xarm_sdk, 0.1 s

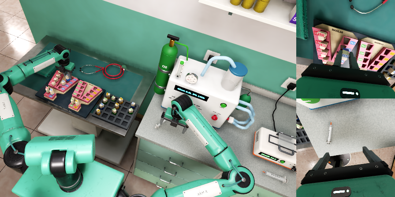R 512 -264 257, 0 0 -100, 0 -100 0, 110. L 669 482 103, -1 -1 -100, 6 -100 1, 22. Camera -79 -243 1248, 57 13 -81, 36 -93 11
right.set_servo_cartesian([512.3, -263.5, 256.7, 179.9, 0.1, 0.0])
right.set_gripper_position(850)
left.set_servo_cartesian([669.4, 482.3, 102.6, 179.5, 0.6, 3.7])
left.set_gripper_position(173)

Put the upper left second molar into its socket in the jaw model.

right.set_servo_cartesian([512.0, -263.6, 256.9, 180.0, 0.1, 0.0])
left.set_servo_cartesian([671.6, 493.2, 94.9, 180.1, 0.5, 6.5])
left.set_gripper_position(135)
